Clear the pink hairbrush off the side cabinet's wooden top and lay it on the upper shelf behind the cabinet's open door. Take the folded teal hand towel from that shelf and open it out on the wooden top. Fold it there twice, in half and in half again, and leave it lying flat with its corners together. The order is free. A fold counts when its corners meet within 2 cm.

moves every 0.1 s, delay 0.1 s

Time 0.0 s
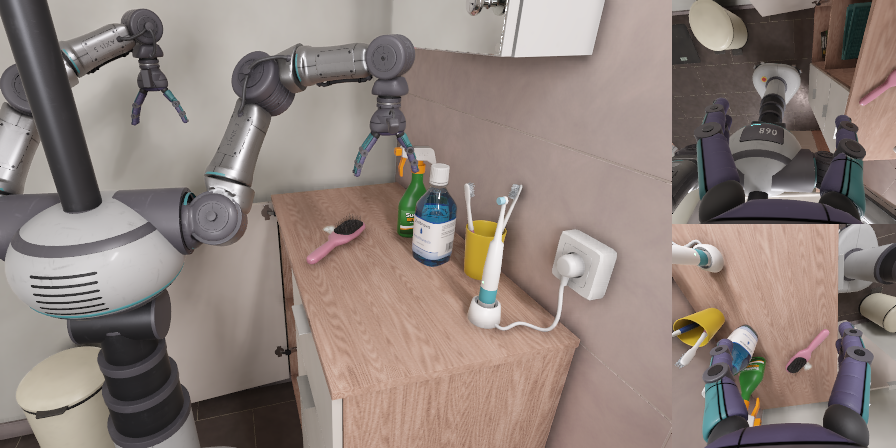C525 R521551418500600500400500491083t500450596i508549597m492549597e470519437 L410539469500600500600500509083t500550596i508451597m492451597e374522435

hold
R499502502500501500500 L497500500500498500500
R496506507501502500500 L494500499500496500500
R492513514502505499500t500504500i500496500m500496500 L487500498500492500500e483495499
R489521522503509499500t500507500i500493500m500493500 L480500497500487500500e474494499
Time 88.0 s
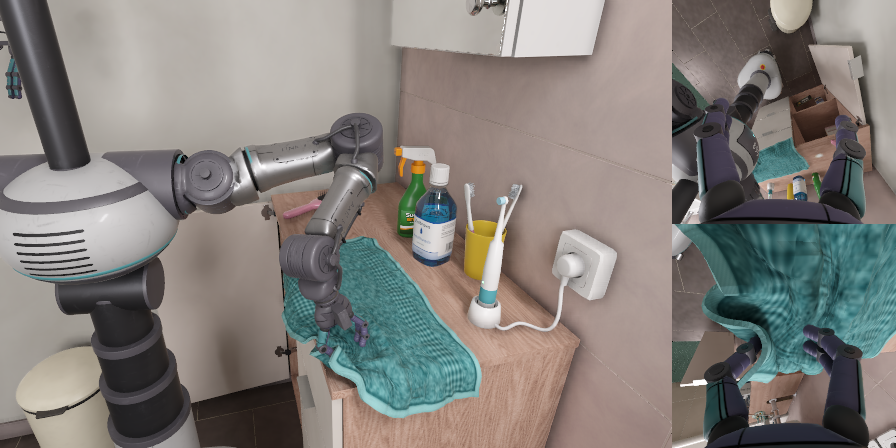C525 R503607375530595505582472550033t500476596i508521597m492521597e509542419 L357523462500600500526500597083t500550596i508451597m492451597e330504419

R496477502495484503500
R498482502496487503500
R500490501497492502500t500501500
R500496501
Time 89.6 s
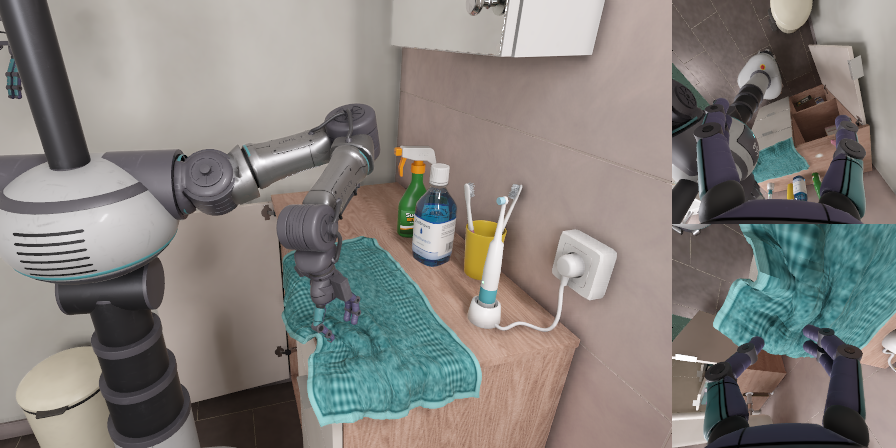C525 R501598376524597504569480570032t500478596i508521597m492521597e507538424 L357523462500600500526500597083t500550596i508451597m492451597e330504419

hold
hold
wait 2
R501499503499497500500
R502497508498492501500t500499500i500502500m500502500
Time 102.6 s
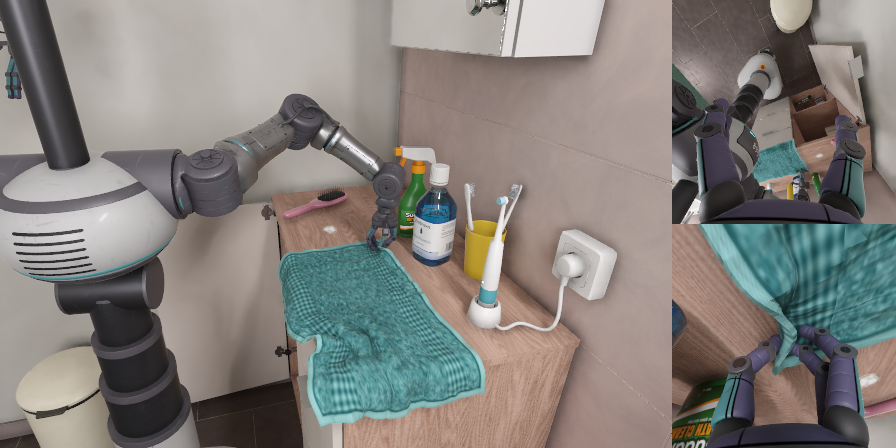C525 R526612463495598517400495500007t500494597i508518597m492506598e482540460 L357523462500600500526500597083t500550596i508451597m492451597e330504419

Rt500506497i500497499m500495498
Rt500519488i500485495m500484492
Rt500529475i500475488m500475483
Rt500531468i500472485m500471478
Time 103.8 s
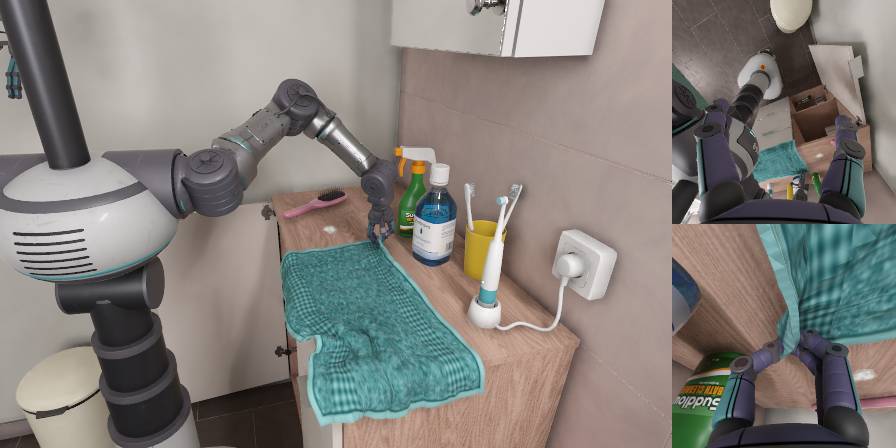C525 R526608465511595530401513495000t500499594i508507594m492506597e479533459 L357523462500600500526500597083t500550596i508451597m492451597e330504419

R500496504506498488500
R500497502504499492500
R500498501502500495500
hold
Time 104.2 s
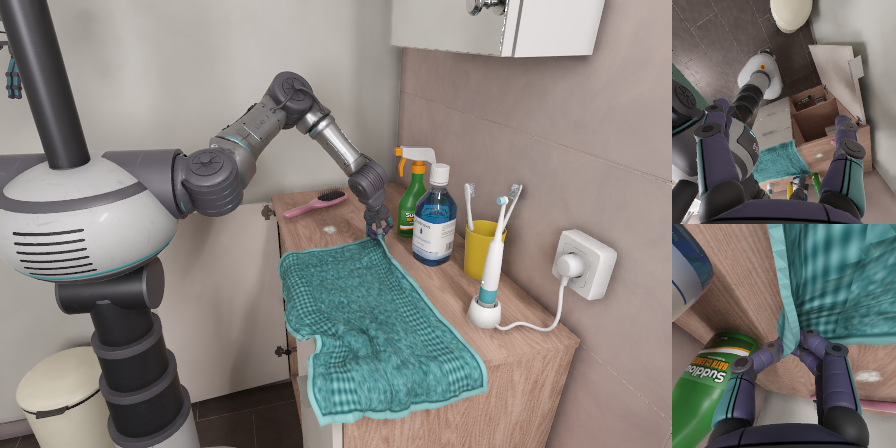C525 R527606466524590537404528495000t500499594i508507594m492506597e477530459 L357523462500600500526500597083t500550596i508451597m492451597e330504419

hold
hold
hold
hold
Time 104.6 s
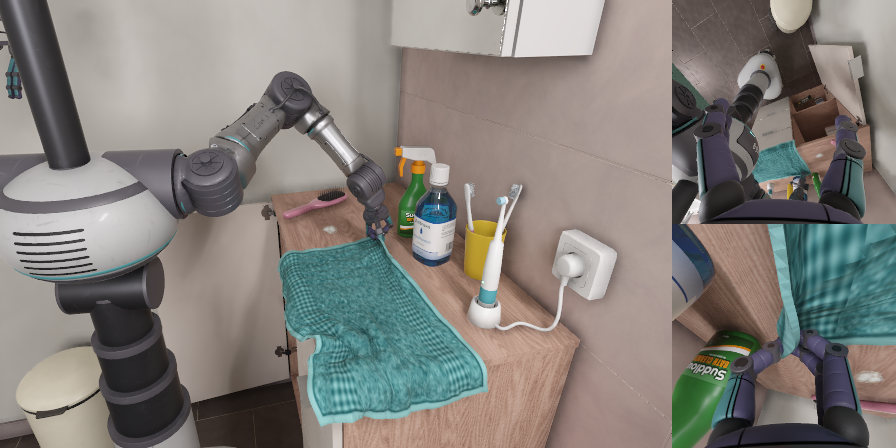C525 R527606466525589537405529495000t500499594i508507594m492506597e476530459 L357523462500600500526500597083t500550596i508451597m492451597e330504419

hold
hold
R501500503501500499500
R502500506501500497500
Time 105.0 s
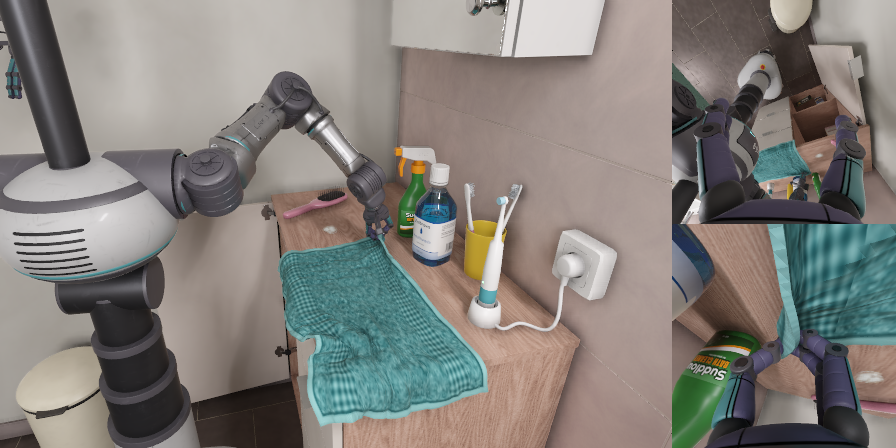C525 R527606466526589537405529495000t500499594i508507594m492506597e476530459 L357523462500600500526500597083t500550596i508451597m492451597e330504419

R503500510501500495500
R504499515501500494500
R504499519500500494500
R504500522499500494500
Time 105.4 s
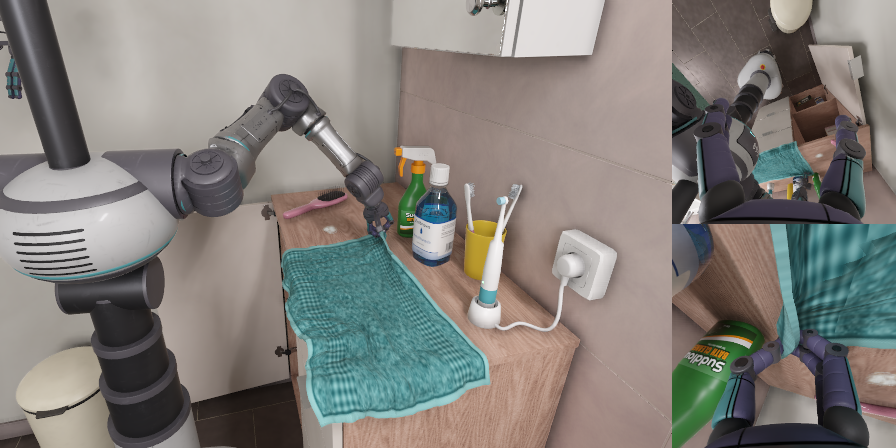C525 R528606471532587539407536495000t500500594i508507594m492506597e475531460 L357523462500600500526500597083t500550596i508451597m492451597e330504419

R503500523498501494500
R501500524497501495500
R500500523495500496500
R499500523494500498500
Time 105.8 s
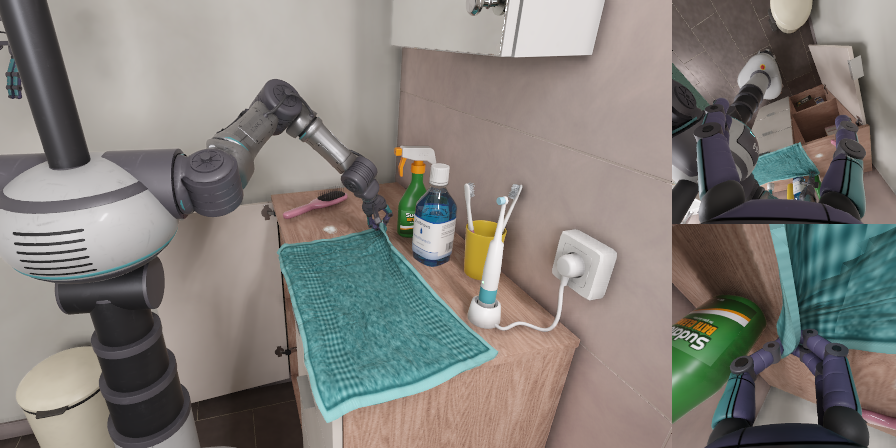C525 R529606481539585535410543495000t500500594i508507594m492506597e471533463 L357523462500600500526500597083t500550596i508451597m492451597e330504419

R499499523494500499500
R498499523493500500500
R498500520492500501500
R498501517492500501500
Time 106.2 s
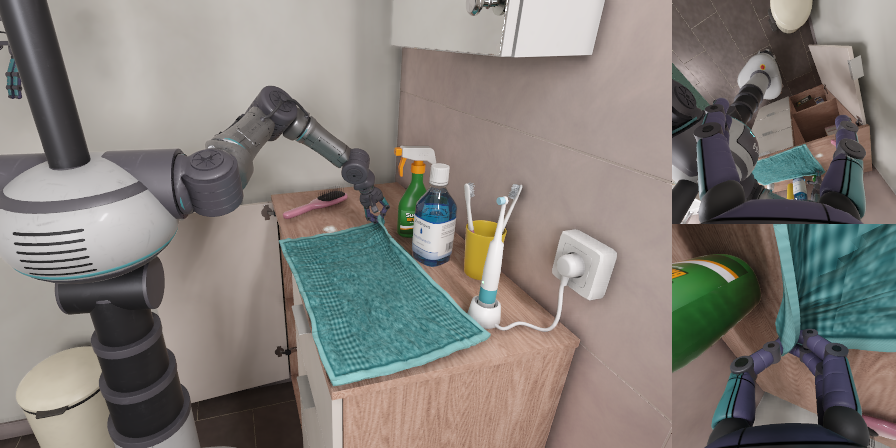C525 R529606491539588527410543490000t500500594i508507594m492506597e468537465 L357523462500600500526500597083t500550596i508451597m492451597e330504419

R498501512494500501500
R498500507496500501500
hold
hold
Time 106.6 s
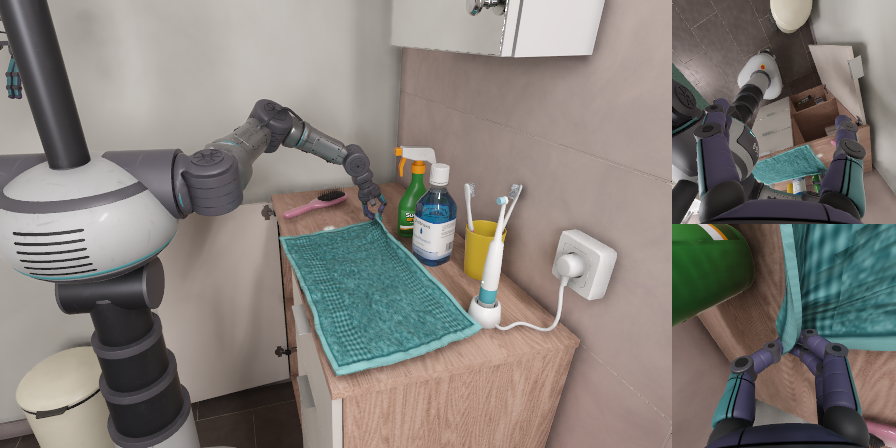C525 R528607495538590520410541486000t500500594i508507594m492506597e465543467 L357523462500600500526500597083t500550596i508451597m492451597e330504419

R500500500
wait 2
R500502499499500501500
R500504499498500502500
R499507500496500503500
R499508500496500504500
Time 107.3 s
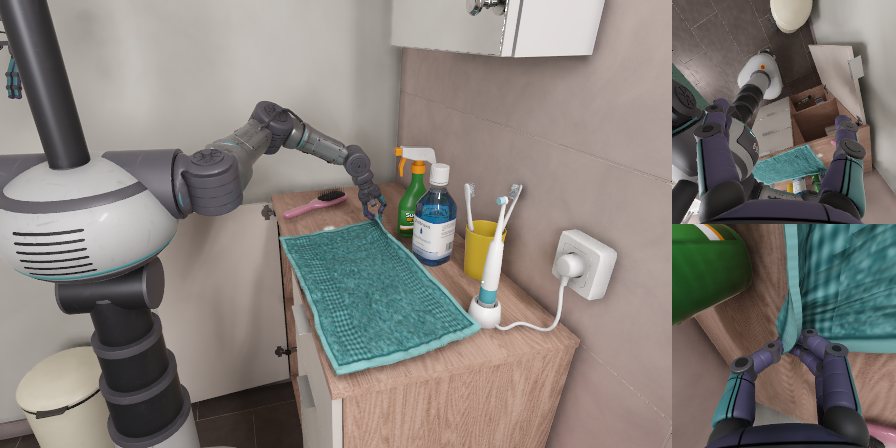C525 R528608495537591518409539485000t500500594i508507594m492506597e466545467 L357523462500600500526500597083t500550596i508451597m492451597e330504419

R499507499496499504500
R499505499497499503500
Ri500482490
hold
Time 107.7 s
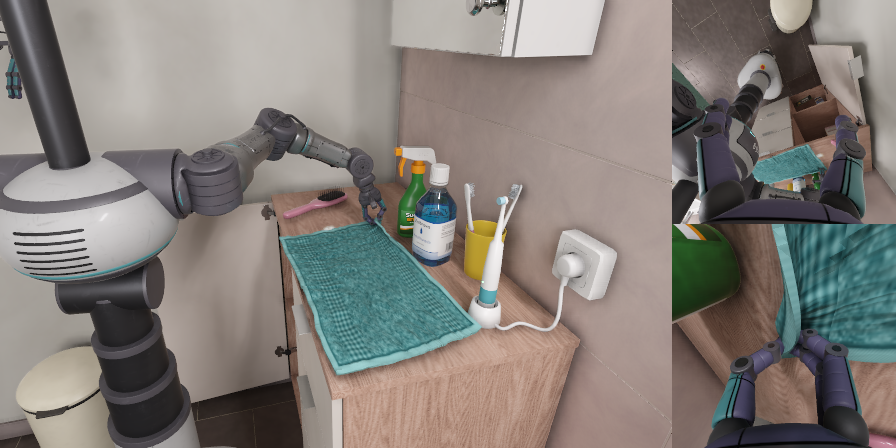C525 R527611495532594513407534483000t500500594i508507594m492506597e467548467 L357523462500600500526500597083t500550596i508451597m492451597e330504419

R500500500
hold
Rt500526474i500483490m500471479
Rt500519483i500489494m500479486
Rt500500497i500501500m500496496
Rt500485502i500510503m500510500
Rt500482502i500511503m500512500
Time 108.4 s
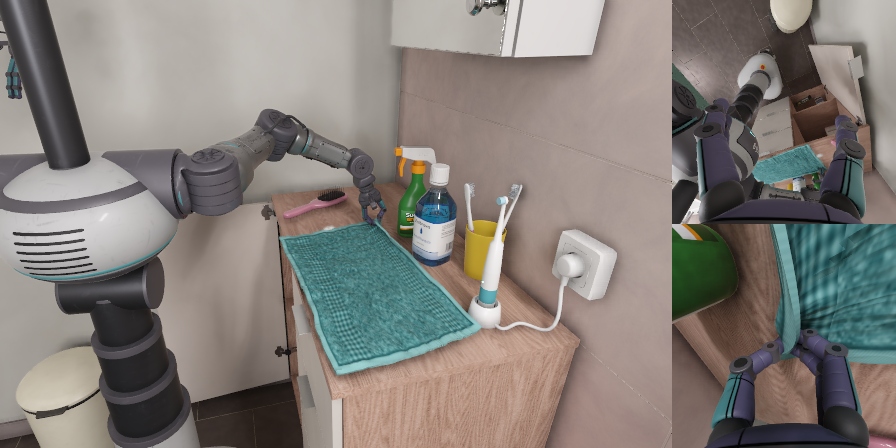C525 R527611495531594513407533483000t500499594i508507594m492506597e467548467 L357523462500600500526500597083t500550596i508451597m492451597e330504419

Rt500482502i500510502m500513500
Rt500492501i500505501m500507500
Rt500499500i500505501m500505500
Rm500503501
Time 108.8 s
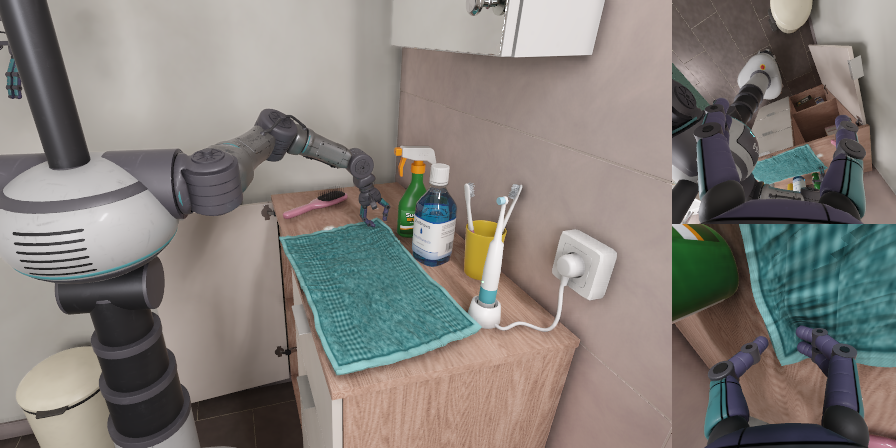C525 R527611495532594513407534483024t500480596i508515596m492516596e468548467 L357523462500600500526500597083t500550596i508451597m492451597e330504419

R501499500m500503501
R502496500t500498500i500508501m500506501
R503489500t500494500i500512500m500510500
R501482500t500493500i500511500m500509500
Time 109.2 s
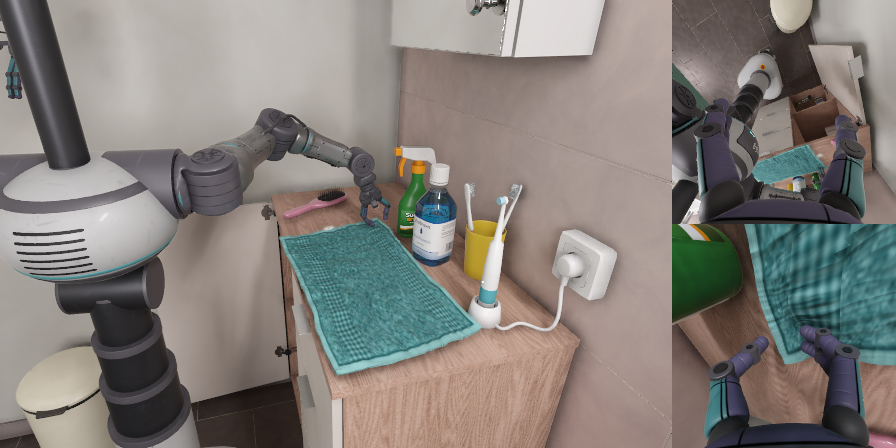C525 R528610495531594513407533483028t500481596i508520597m492520597e468548467 L357523462500600500526500597083t500550596i508451597m492451597e330504419

R493478497499500501500i500504500m500504500
R484477494
R472480490498499503500i500498500m500499500
R462484486497499504500
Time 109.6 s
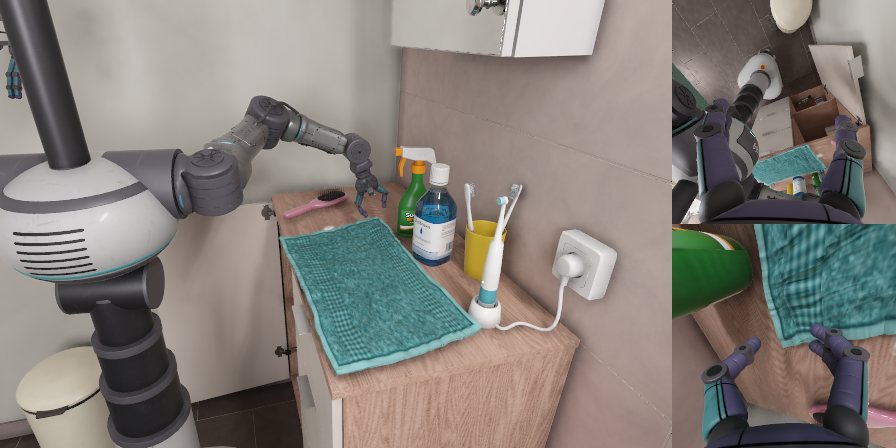C525 R523601493530595512407532482040t500475596i508527597m492526597e464542467 L357523462500600500526500597083t500550596i508451597m492451597e330504419

R455489483496498505500
R451492482495498506500e463478493
R449496482496498506500
R450500482497499506500
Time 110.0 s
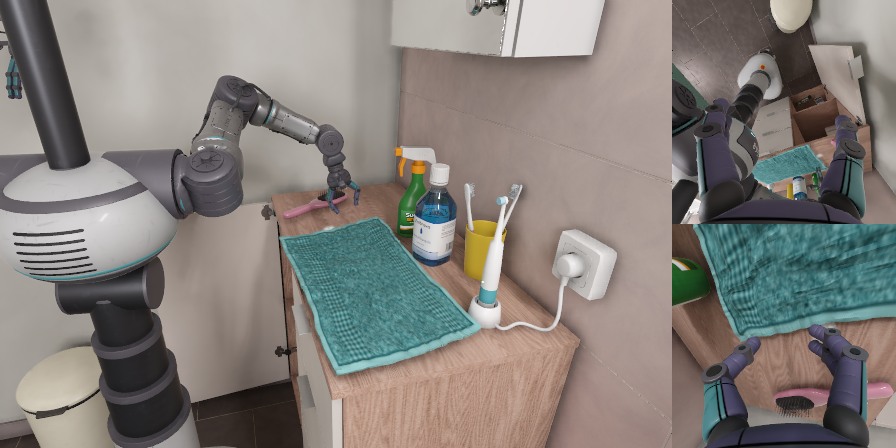C525 R504596486523597507405524478040t500475596i508525597m492526597e449532466 L357523462500600500526500597083t500550596i508451597m492451597e330504419

R450504482497500505500e467486488
R451507483498500505500e475481484
R454508484499500505500e483480483
R460508486499500504500e489483485
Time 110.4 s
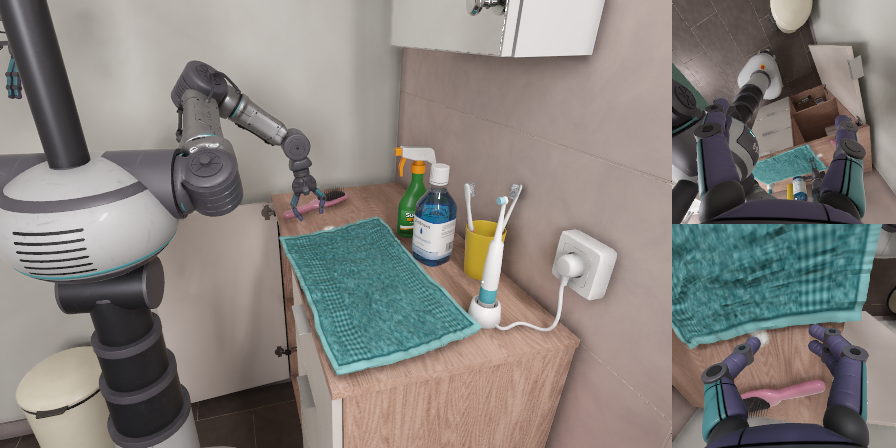C525 R482598479515599504404516477040t500475596i508525597m492526597e435524460 L357523462500600500526500597083t500550596i508451597m492451597e330504419

R471506490499500503500e495486489
R482504494499500502500e500490493
R491502497
hold
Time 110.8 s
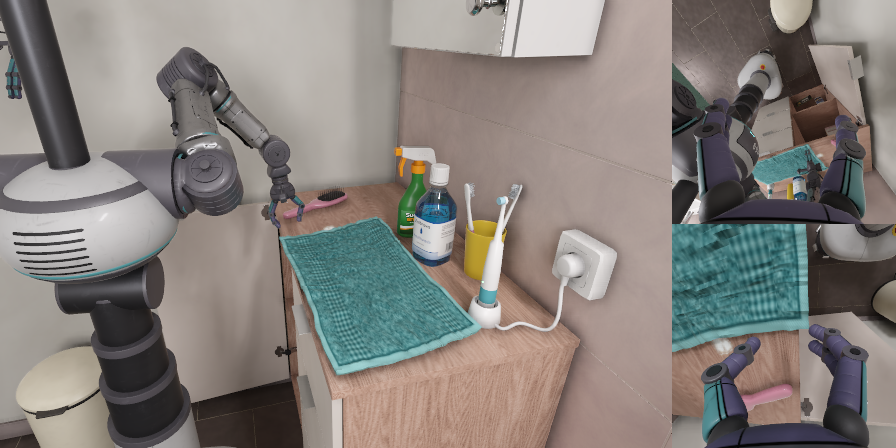C525 R471601475512599503404512476040t500475596i508525597m492526597e432518455 L357523462500600500526500597083t500550596i508451597m492451597e330504419

hold
hold
R500503498
R500508496500500499500t500501500i500498500m500498500e508498502
R499515494501500497500t500504500i500497500m500497500e514498503
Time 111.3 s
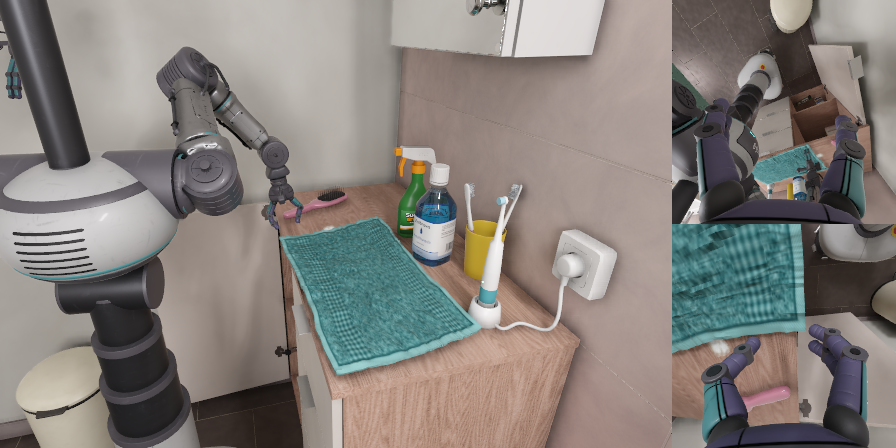C525 R471602474512599503404512476039t500475596i508525597m492525597e432518455 L357523462500600500526500597083t500550596i508451597m492451597e330504419

R499519493501500497500t500501500i500499500m500499500e517500505
R499521493501500497500
R499520495
R499514497500500498500
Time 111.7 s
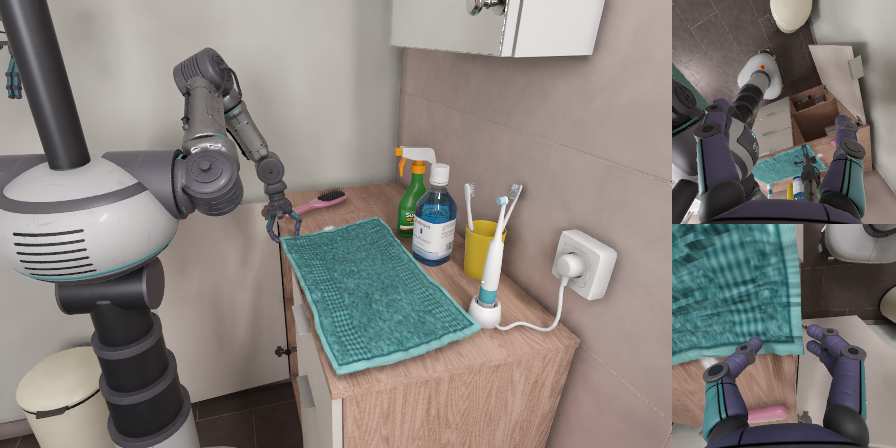C525 R471610471516599504404517477036t500476596i508524597m492524597e439518457 L357523462500600500526500597083t500550596i508451597m492451597e330504419

R500508499
hold
hold
R500500499
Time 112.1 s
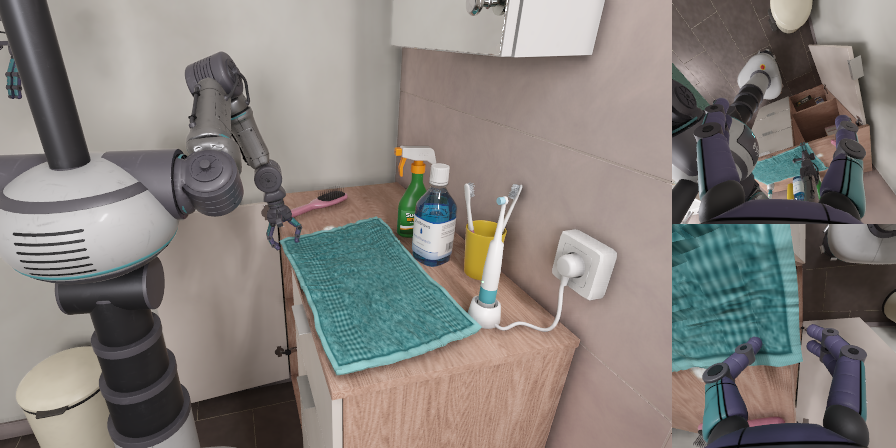C525 R471613471517598504404518477037t500476596i508524597m492524597e444520459 L357523462500600500526500597083t500550596i508451597m492451597e330504419

Rt500503500i500496500m500496500
R500500500t500505500i500495500m500495500
Ri500495500m500495500
Rt500505500i500495500m500495500
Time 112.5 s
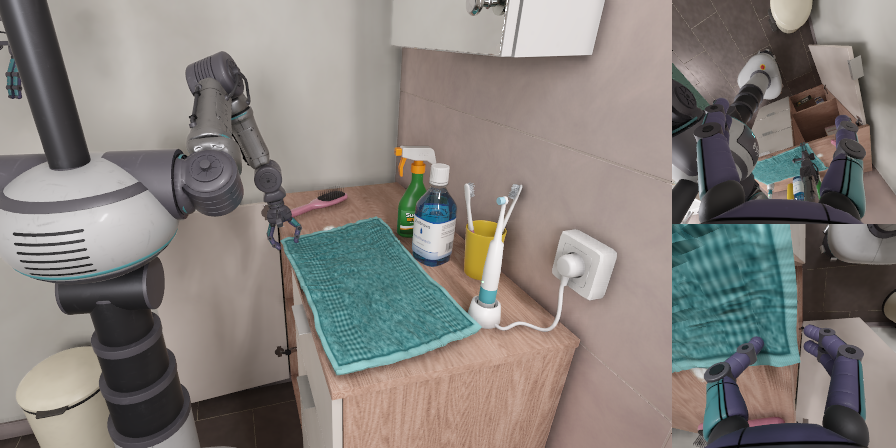C525 R471613471517598504404518477031t500478596i508521597m492521597e444520459 L357523462500600500526500597083t500550596i508451597m492451597e330504419

Rt500505500i500495500m500495500
Ri500495500m500495500
Rt500505500i500495500m500495500
Rt500505500i500495500m500495500
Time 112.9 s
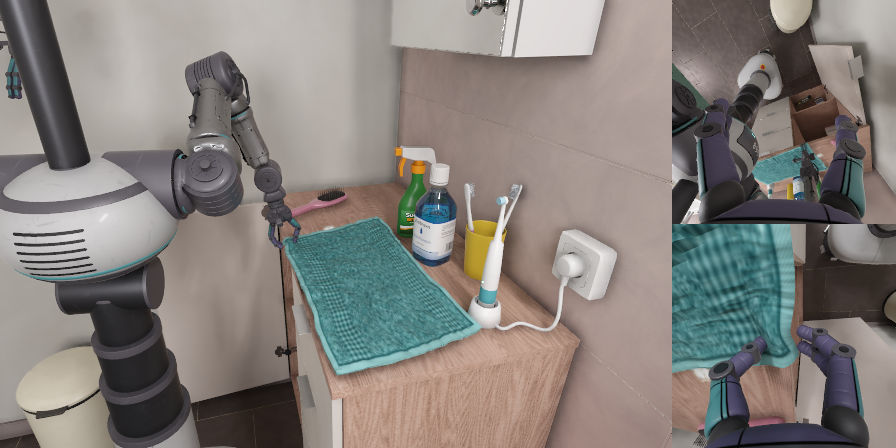C525 R471613471517598504404518477023t500481596i508515597m492515597e444520459 L357523462500600500526500597083t500550596i508451597m492451597e330504419

Rt500505500i500495500m500495500
Rt500505500i500495500m500495500
Rt500506500i500494500m500494500
Ri500494500m500494500
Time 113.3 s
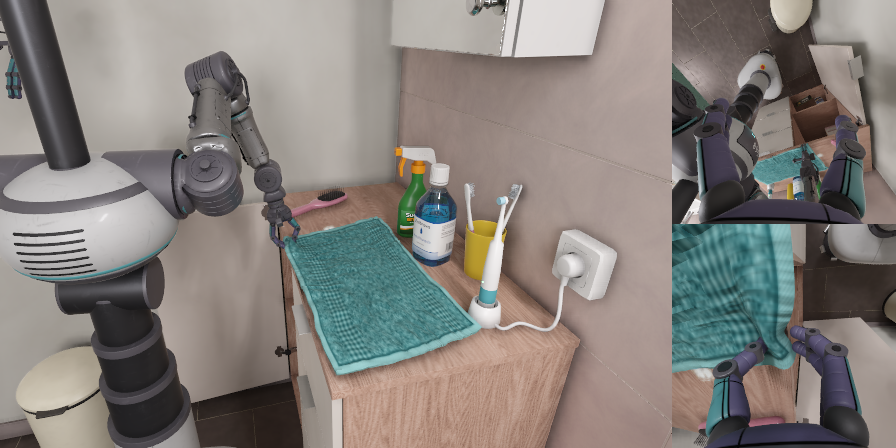C525 R471613471518598504404518477015t500484597i508510597m492511597e444520459 L357523462500600500526500597083t500550596i508451597m492451597e330504419

Rt500501499i500494499m500493499
Ri500494499m500492498
Ri500494500m500491499
Rm500495499
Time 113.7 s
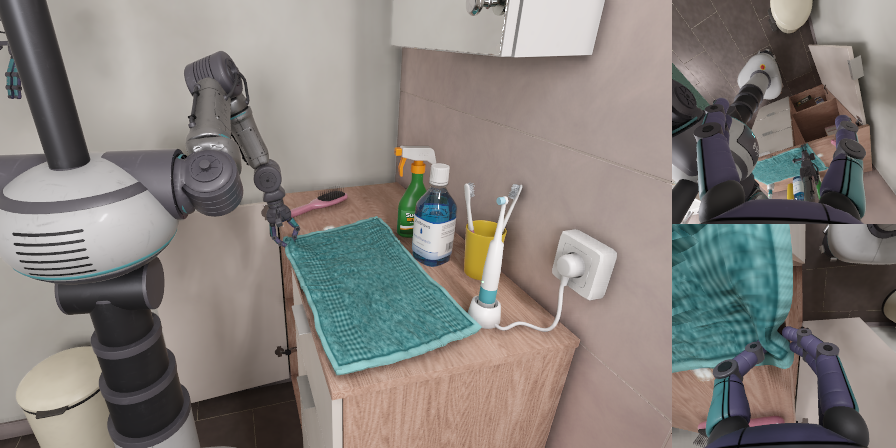C525 R470613471517598504404518477011t500484596i508504597m492509598e444519459 L357523462500600500526500597083t500550596i508451597m492451597e330504419

Rt500501500i500494500m500497499
Rt500509497i500493496m500490495
Rt500522489i500483489m500479489
Rt500531478i500475480m500471481
R502500501t500529476i500473477m500470478
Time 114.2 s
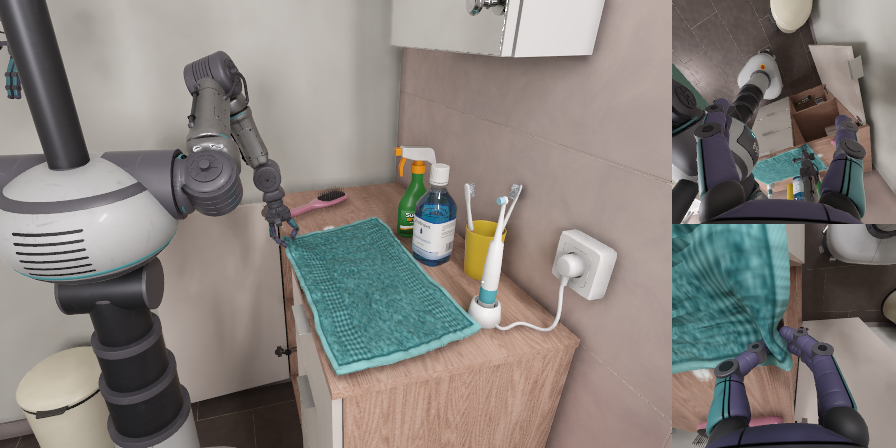C525 R470613471517598504404517476004t500488595i508502597m492507597e443519459 L357523462500600500526500597083t500550596i508451597m492451597e330504419

R503498502t500528477i500473478
R503495504t500527478i500474479m500472480
R501492507t500524482i500475481m500477484
R499491510t500525482i500474481
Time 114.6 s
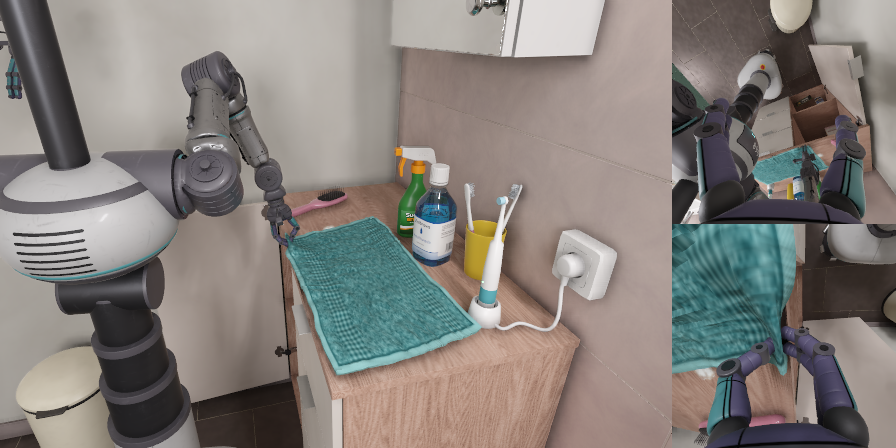C525 R471612472517598504404518477001t500490594i508503597m492503596e441520459 L357523462500600500526500597083t500550596i508451597m492451597e330504419

R499490514t500526481m500476483
R499491516501500499500t500526480i500473480m500475482e489503499
R499493515t500527479i500473479m500475481e496501499
R500495513t500527478i500472478m500474480e499501500
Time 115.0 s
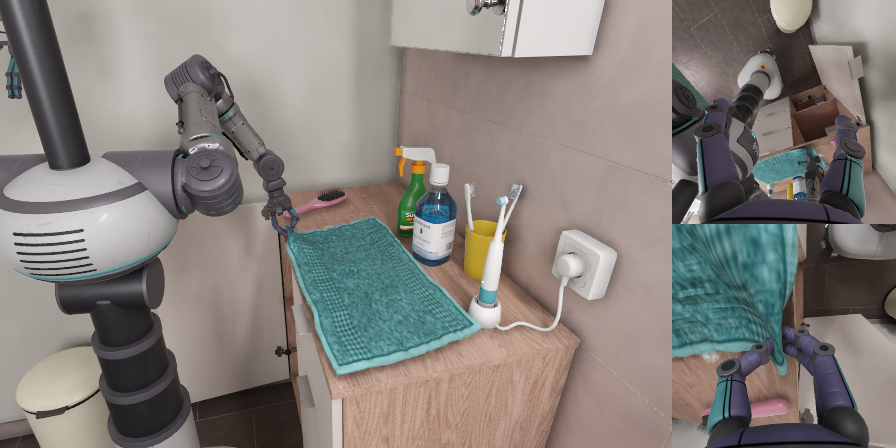C525 R470608477518598504404518477001t500490594i508502597m492503596e434521458 L357523462500600500526500597083t500550596i508451597m492451597e330504419

R501497509t500528477e500501501
R500498505e501500501
Re501500500
hold
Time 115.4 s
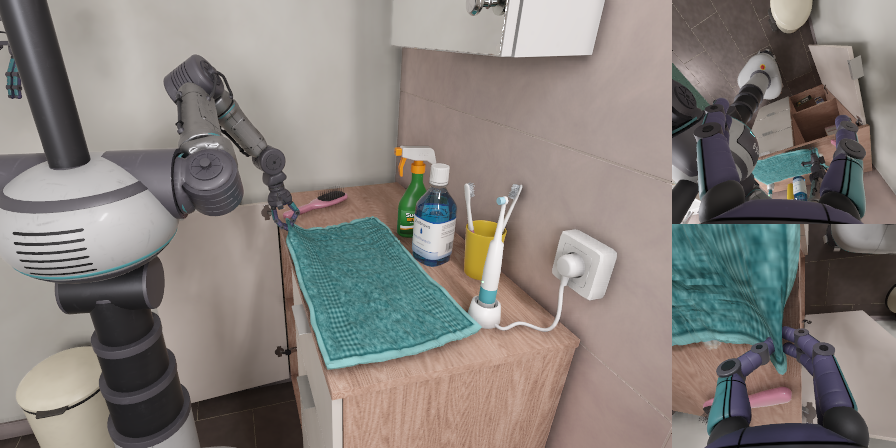C525 R470607481518598505405519477001t500490594i508502597m492503596e434522458 L357523462500600500526500597083t500550596i508451597m492451597e330504419

hold
hold
R502496500
R505491501
R509483503
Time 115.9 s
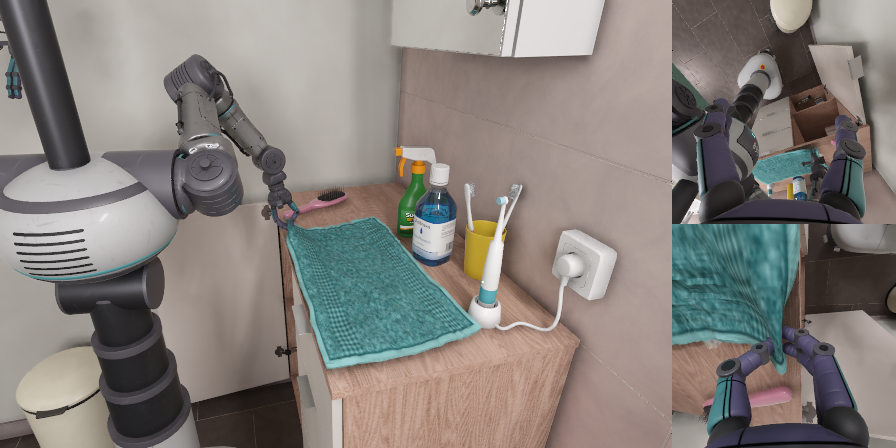C525 R470606481518598505405519477001t500490594i508502597m492503596e434521458 L357523462500600500526500597083t500550596i508451597m492451597e330504419

R514477505
R520473507499500501500
R525472508
R529474510
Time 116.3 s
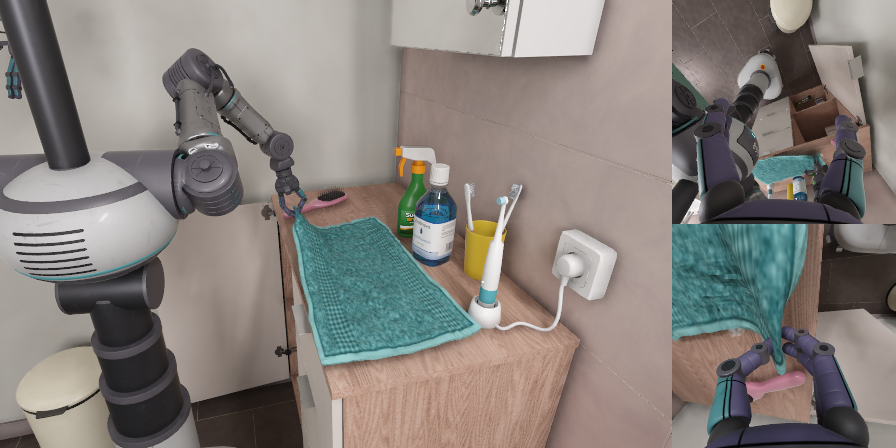C525 R476597483517598504404518477001t500490594i508502597m492503596e435519456 L357523462500600500526500597083t500550596i508451597m492451597e330504419

R532478511
R534485511
R535493512501500499500e529504507
R535502512501500498500
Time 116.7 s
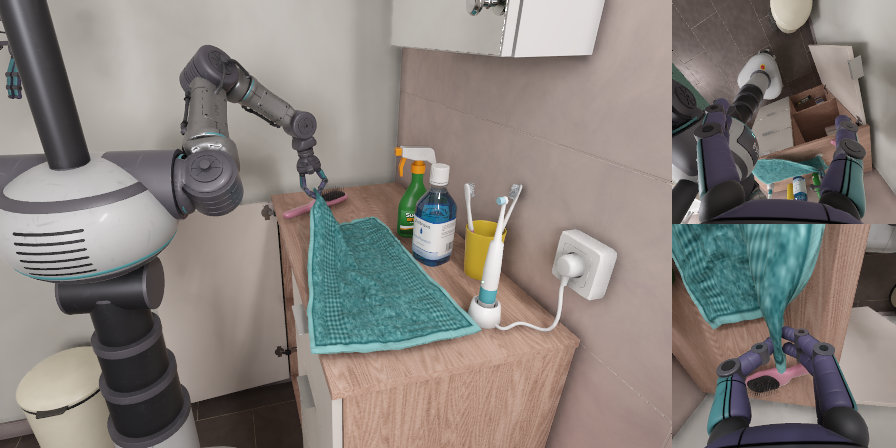C525 R489588488517598504404517477001t500490594i508502597m492503596e443518458 L357523462500600500526500597083t500550596i508451597m492451597e330504419

R534510512
R532516511500500497500
R531520511501500497500
R527522510
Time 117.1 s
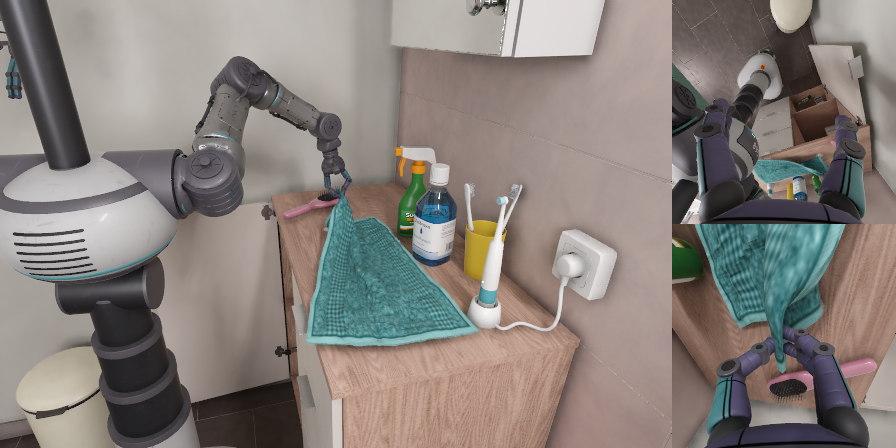C525 R504592493519598505405520477001t500490594i508502597m492503596e455524462 L357523462500600500526500597083t500550596i508451597m492451597e330504419

R524523508501499499500
R520524506
R517523506500500499500
R514521505
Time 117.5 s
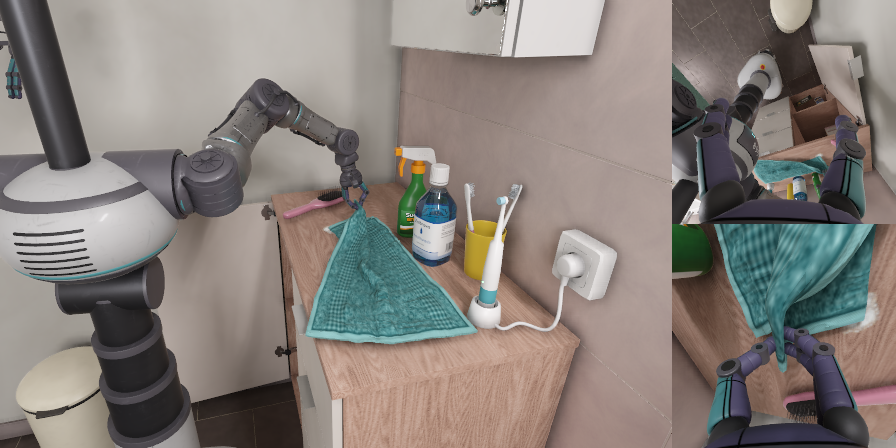C525 R514601496521598506405522476001t500490594i508502597m492503596e465534465 L357523462500600500526500597083t500550596i508451597m492451597e330504419

R511518504
R508513503
R505508502
hold
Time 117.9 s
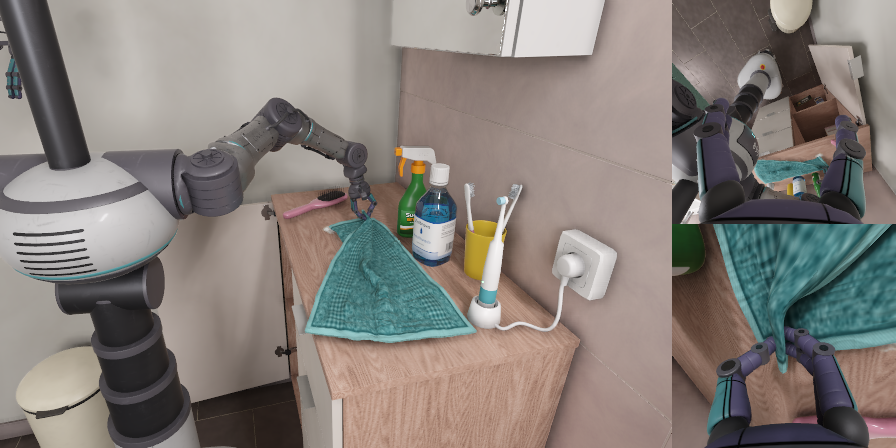C525 R519609498522597505405523477001t500490594i508502597m492503596e470543466 L357523462500600500526500597083t500550596i508451597m492451597e330504419

hold
R500500500
hold
Rt500527478
Rt500521487i500482487m500483489
R501499500500501500500t500504498i500502497m500502498
R502499501501501499500t500490502i500517500m500517501
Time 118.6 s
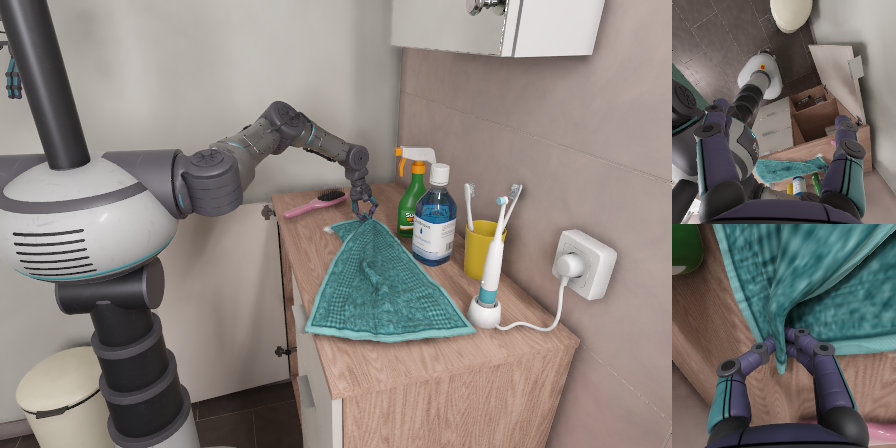C525 R520610499522597505405523477001t500490594i508503597m492503596e471544466 L357523462500600500526500597083t500550596i508451597m492451597e330504419

R503499501501502499500t500487502i500519500m500518500
R503498500501502499500t500485502i500517500m500516500
R503498500501502499500t500493501i500509500m500510500
R502498501501502499500t500499500i500505500m500507500
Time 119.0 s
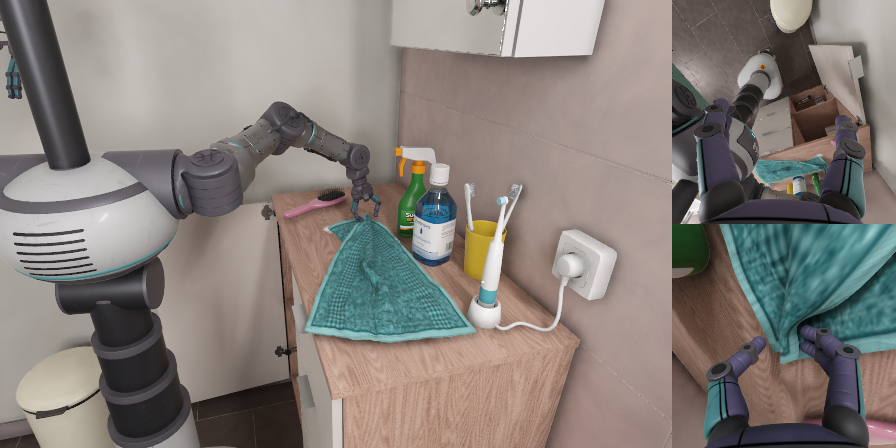C525 R521609499523597506405524480031t500477596i508520596m492520596e471544466 L357523462500600500526500597083t500550596i508451597m492451597e330504419

R503498501501503499500
R503498501501503499500
R503498500501502498500i500499500m500501500
R504498501501502498500i500498500m500497500
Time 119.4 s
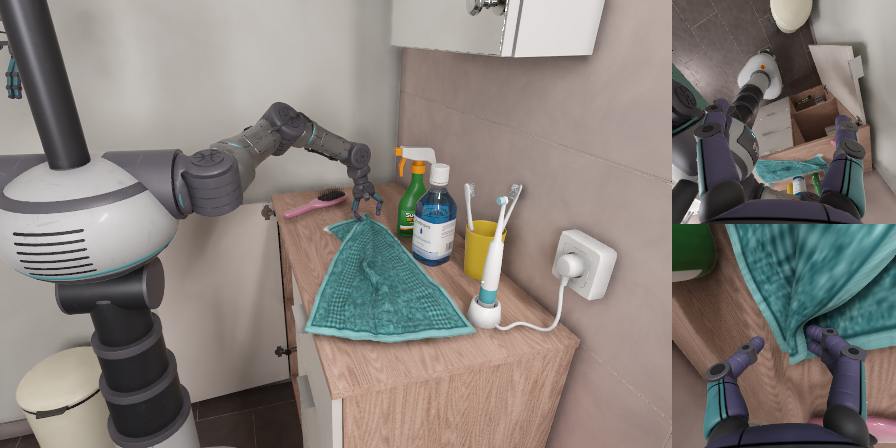C525 R522609499525597507405526484035t500478596i508523597m492525596e471545466 L357523462500600500526500597083t500550596i508451597m492451597e330504419

R506498502501503499500
R510498502501505498500
R514497503502506498500
R516497504502506498500
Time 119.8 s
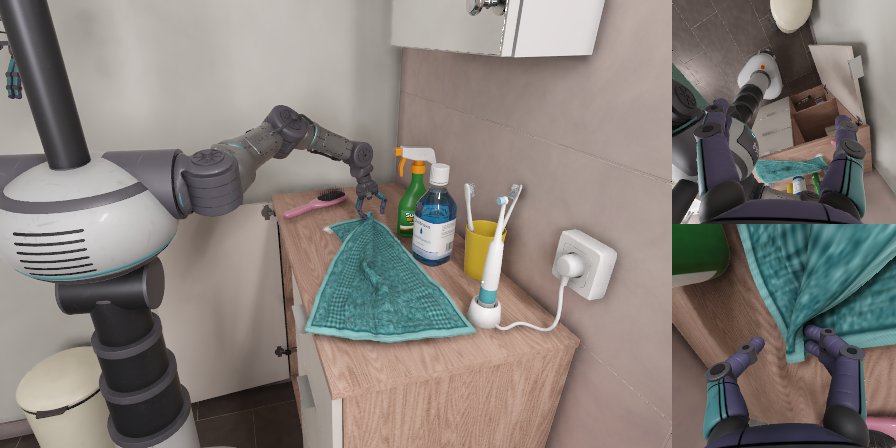C525 R526608500528596507405529490033t500478596i508522597m492522596e472546466 L357523462500600500526500597083t500550596i508451597m492451597e330504419

R517498504502506498500
R514498503502505498500
R509498502501504498500
R504499501
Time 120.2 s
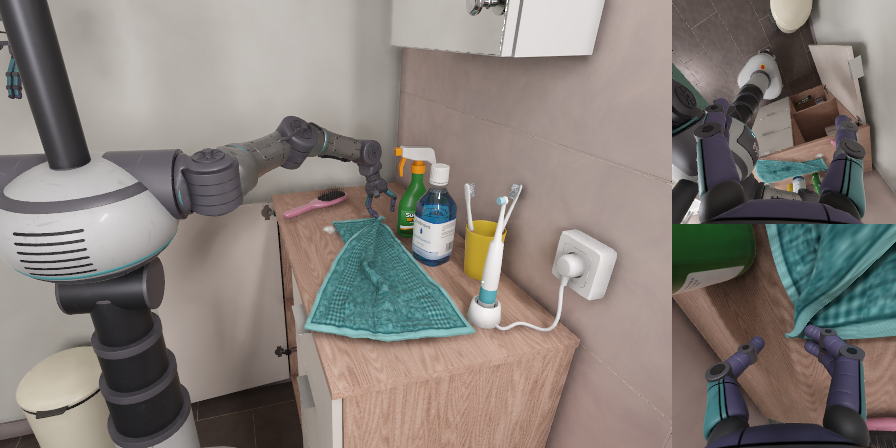C525 R532607502531595507405532498033t500478596i508522597m492522596e478551463 L357523462500600500526500597083t500550596i508451597m492451597e330504419

hold
R500500500
hold
R500499500
R500495500e501493499 L500495500e500495500
R500487500e501485499 L500487500e500487500
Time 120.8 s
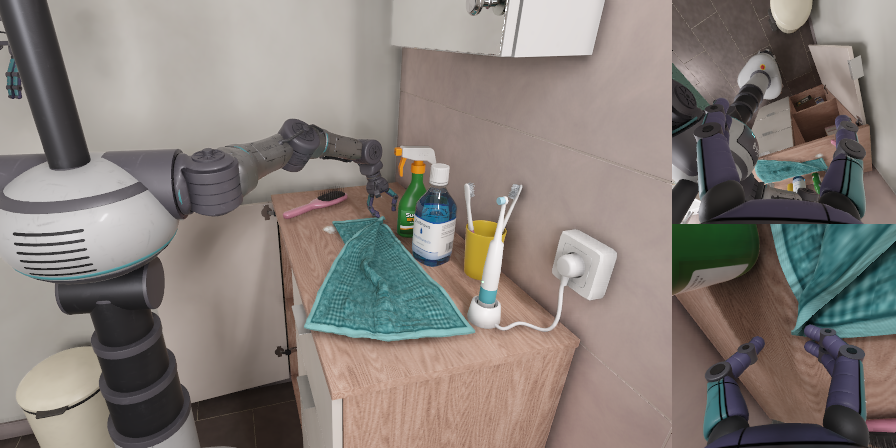C525 R533607502532594507405532499033t500478596i508522597m492522596e479553463 L357523462500600500526500597083t500550596i508451597m492451597e330504419

R500479500e500479500 L500479499e501480500
R500474500e499476501 L500474499e502478501
R500475500e499476500 L500475500e502478501
R500478500e499477500 L500477500e501478500
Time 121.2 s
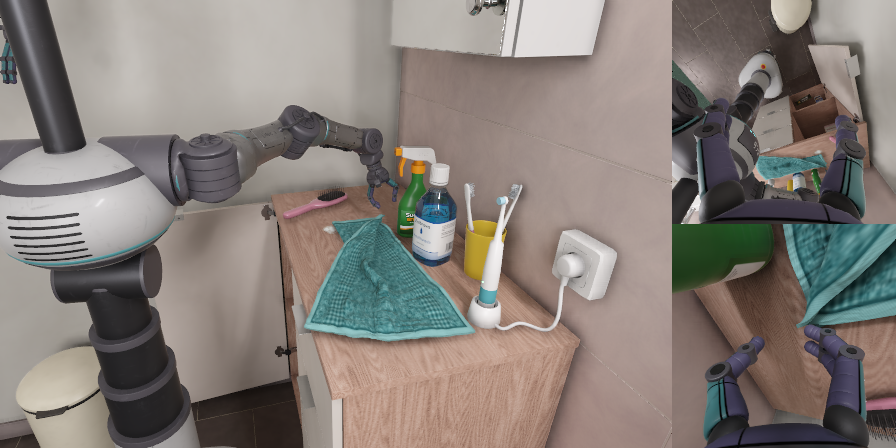C525 R533599502532594507405532499033t500478596i508522597m492522596e479544463 L357515462500600500526500597083t500550596i508451597m492451597e331497419

R500479499e499478500 L500478500e500478500
R500480499e500480500 L500481500e499479500
R500486500e501485500 L500487500e497482499
Le497490499
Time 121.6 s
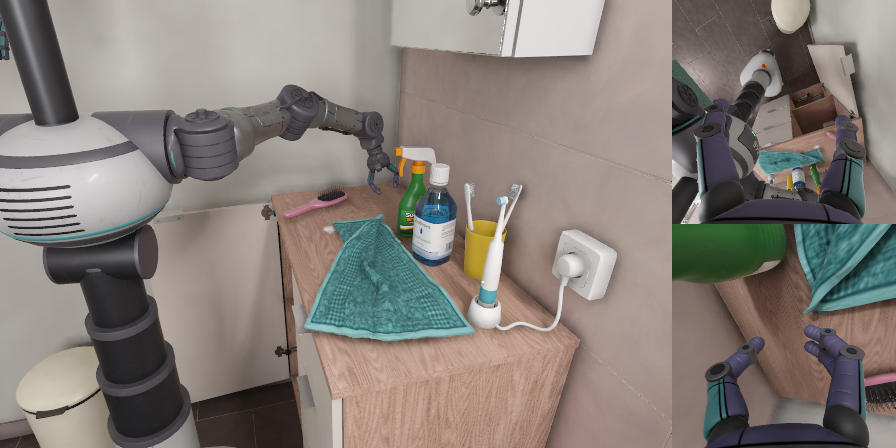C525 R533590502532594507405532499033t500478596i508522597m492522596e479535463 L357506462500600500526500597083t500550596i508451597m492451597e331487420

hold
hold
hold
hold
